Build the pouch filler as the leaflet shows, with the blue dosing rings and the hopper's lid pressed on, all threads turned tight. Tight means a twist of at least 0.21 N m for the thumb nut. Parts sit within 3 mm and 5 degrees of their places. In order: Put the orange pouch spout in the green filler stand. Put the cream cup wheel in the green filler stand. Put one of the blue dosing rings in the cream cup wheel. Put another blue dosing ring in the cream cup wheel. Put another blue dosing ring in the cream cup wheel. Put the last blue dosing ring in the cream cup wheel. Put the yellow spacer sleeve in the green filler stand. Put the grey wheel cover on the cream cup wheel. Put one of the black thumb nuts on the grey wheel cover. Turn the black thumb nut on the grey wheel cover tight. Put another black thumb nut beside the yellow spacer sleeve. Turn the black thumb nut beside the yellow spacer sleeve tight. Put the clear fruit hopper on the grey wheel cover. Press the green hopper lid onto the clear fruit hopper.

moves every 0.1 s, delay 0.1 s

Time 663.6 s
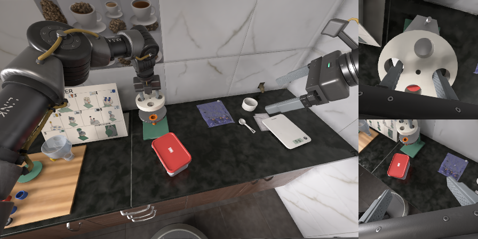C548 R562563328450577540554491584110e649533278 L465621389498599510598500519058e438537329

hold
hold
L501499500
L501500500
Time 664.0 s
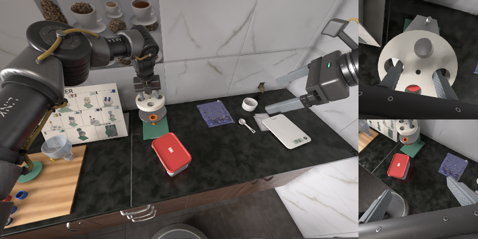C548 R562563328450577540554491584110e649533278 L465621389498599510598500519058e438537329

L501502500
L500505500
L500506499
L499506499
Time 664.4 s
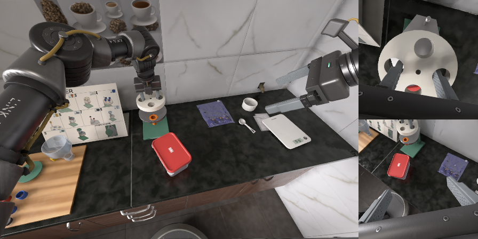C548 R562563328450577540554491584110e649533278 L465622389498599510598500519058e438538329

L500500500
hold
L500500500
hold
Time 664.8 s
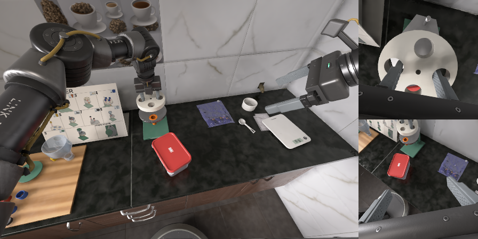C548 R562563328450577540554491584110e649533278 L465622389498599510598500519058e439538329

hold
hold
hold
L499498499
L498497499
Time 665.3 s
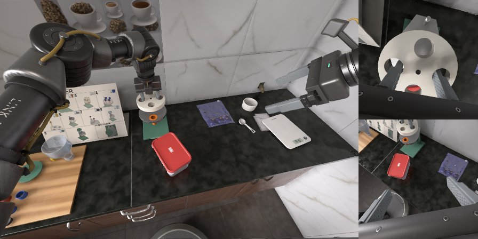C548 R562563328450577540554491584110e649533278 L465622389498599510598500519058e438538329

hold
L499499500
L500502500
L501504500
